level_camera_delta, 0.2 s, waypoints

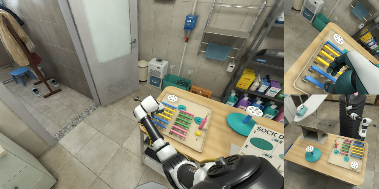R 83 662 538, 0 100 -1, 53 1 85, 20, tips 15 29 124, 24 64 125, 6 65 125, -10 40 66, -22 39 60. Base. Head -30 42. Camera 790, 0 67 74, 100 0 0

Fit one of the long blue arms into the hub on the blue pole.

R501539500501501500499t500500500i500500500m500500500r500500500l500500500 B500500500
